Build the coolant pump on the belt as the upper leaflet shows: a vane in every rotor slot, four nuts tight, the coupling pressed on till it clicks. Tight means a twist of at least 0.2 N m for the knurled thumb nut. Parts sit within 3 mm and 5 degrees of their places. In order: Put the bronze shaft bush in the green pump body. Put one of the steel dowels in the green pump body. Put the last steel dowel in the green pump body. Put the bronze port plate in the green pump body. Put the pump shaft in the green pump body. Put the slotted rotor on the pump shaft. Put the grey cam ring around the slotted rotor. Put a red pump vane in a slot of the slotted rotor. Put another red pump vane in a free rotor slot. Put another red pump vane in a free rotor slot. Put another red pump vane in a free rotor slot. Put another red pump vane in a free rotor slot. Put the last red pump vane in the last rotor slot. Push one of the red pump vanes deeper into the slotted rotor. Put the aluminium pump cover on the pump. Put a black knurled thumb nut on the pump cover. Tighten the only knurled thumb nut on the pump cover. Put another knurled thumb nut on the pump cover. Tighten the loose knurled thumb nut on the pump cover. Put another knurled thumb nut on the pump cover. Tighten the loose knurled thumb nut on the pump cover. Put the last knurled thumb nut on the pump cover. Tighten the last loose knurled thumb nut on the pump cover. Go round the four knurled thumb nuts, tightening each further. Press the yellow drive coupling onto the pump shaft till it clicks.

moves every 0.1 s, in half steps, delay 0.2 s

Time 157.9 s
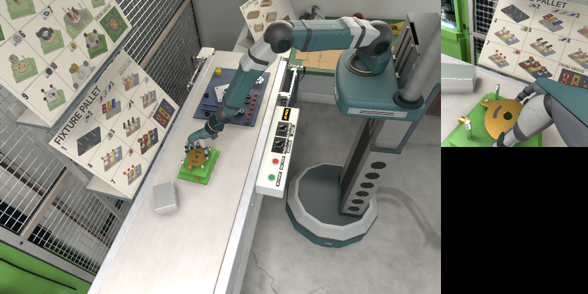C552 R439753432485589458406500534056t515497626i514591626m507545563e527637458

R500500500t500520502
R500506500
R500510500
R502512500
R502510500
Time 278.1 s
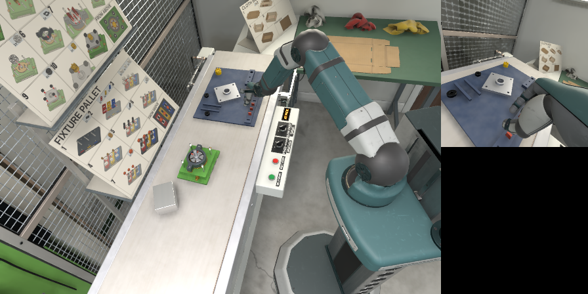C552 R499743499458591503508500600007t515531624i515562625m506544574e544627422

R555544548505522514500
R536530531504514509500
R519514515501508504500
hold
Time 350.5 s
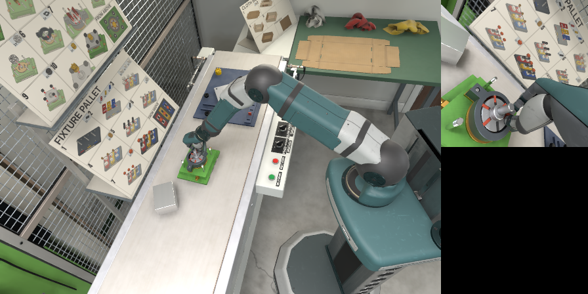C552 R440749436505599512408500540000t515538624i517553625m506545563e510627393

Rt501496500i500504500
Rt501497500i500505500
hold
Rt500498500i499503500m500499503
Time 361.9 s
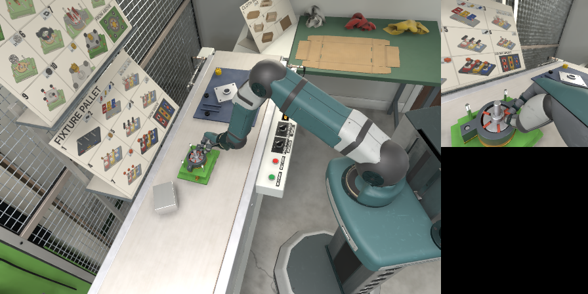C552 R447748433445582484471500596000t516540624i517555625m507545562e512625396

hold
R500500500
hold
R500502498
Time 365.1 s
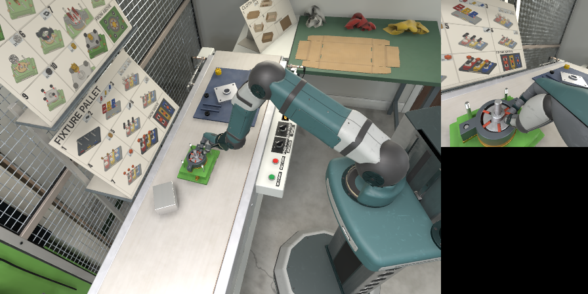C552 R446750434451585483467500594000t516540624i516555625m507545562e512626396

R492498506509480479500t502511496
R492498506509478479500
R492498508510478482500
R492500508510478482500
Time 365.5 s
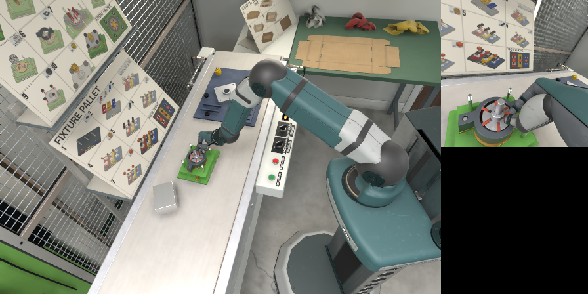C552 R445750434465592482455500589000t516540624i516555625m507545562e512625396

R492500508512478482500
R492500508512476484500
R492500508512476484500
R490500508511476486500
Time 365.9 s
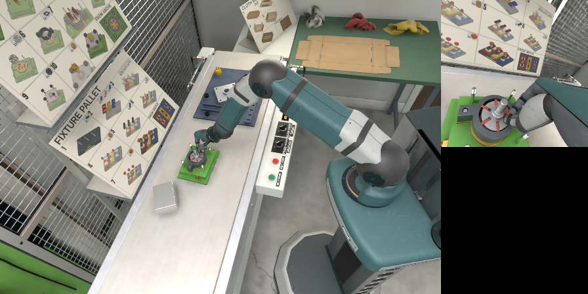C552 R444750435480597485441500581000t516539624i516554625m507545562e512625395

R488500507513476487500
R488500507513476487500
R490500506513476489500
R490500506514476491500
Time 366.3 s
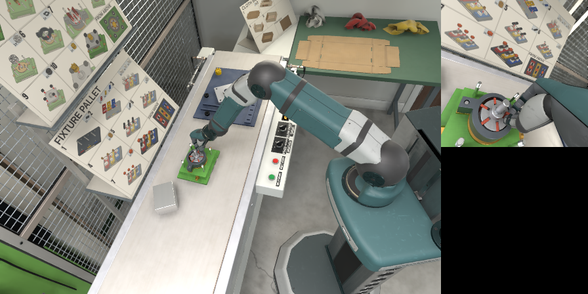C552 R443750437493599492427500568000t517538624i516554624m507545562e511626395

R489502504512478493500
R490502500508484494500
R493500496505492497500
R495502497502496500500
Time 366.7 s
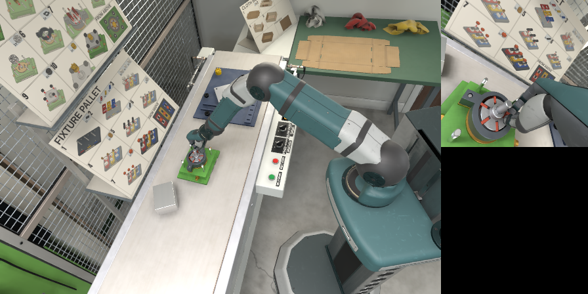C552 R441750437500600500417500556000t516538624i516553624m507545562e511626394

hold
hold
hold
hold
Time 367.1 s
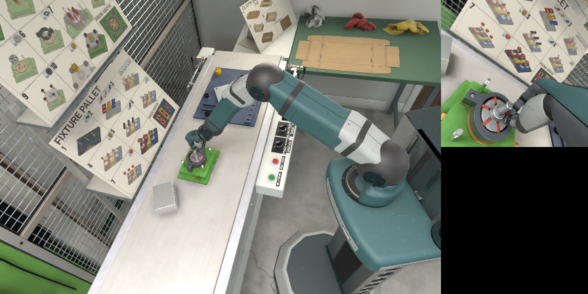C552 R441749436500600501416500555000t516538624i516553624m507545562e510626394

R497502503
hold
hold
hold
R500500500500500500500
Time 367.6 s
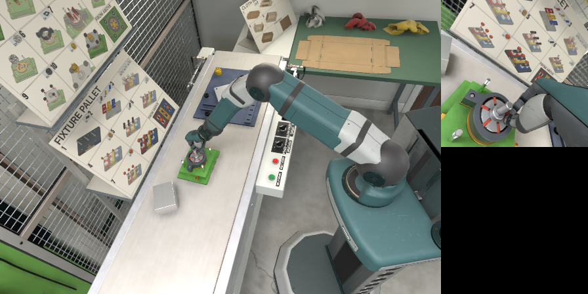C552 R441749436501600501416500555000t516538624i516553624m507545562e510626394

hold
hold
hold
R500500500
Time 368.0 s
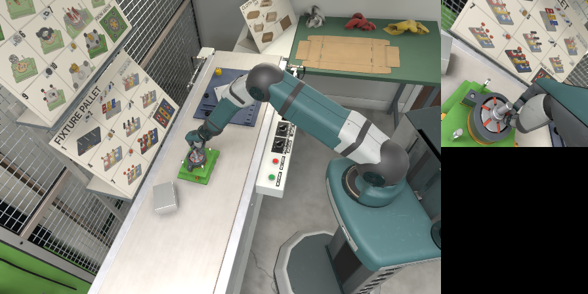C552 R441749436501600501416500555000t516538624i516554624m507545562e510626394

hold
Rt502513495i501493497
hold
Rt501509497i501495498
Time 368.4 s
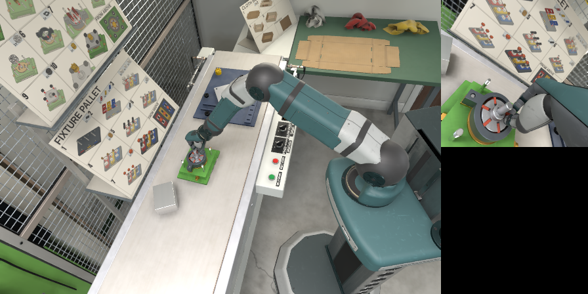C552 R441749436501600501416500555000t516538624i516554625m507545562e510626394

R497502503t500502500i500498500
R497502505t500498500i500501500
R497502503t501496500i500503500
Ri500504500
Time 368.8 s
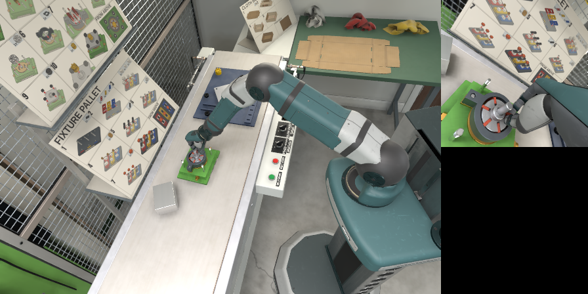C552 R441749436501600501416500555000t515537625i516554625m507545562e510626394

Ri499503500
hold
hold
R500498500
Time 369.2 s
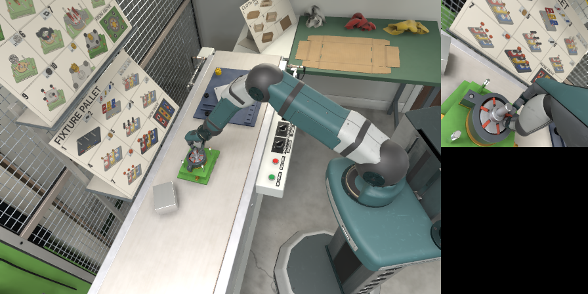C552 R440750437501600501416500555002t516534624i516558625m507545562e510627394

R500490500
R500478500
R502462500
R502454500498504501500t500499500i500501500m500500502
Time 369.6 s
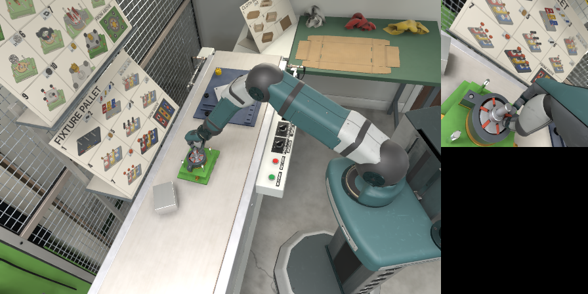C552 R440748437501600501416500555003t516534624i516558625m507545562e511625394

R503454503493514504500i500502501m500499507
R507460504488522509500t499499500m500499505
R509470506487526511500i499502501m500499507
R509480504485528513500m500500505
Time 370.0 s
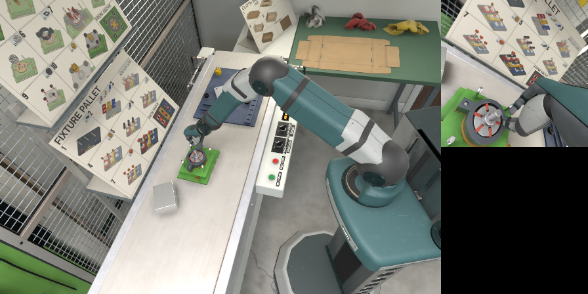C552 R441739437498600498420500560003t516533624i516559625m507544566e514618392

R509484506487528513500m499500505
R511488505487528513500
R511488505486526515500m500500502
R511488505488524516500
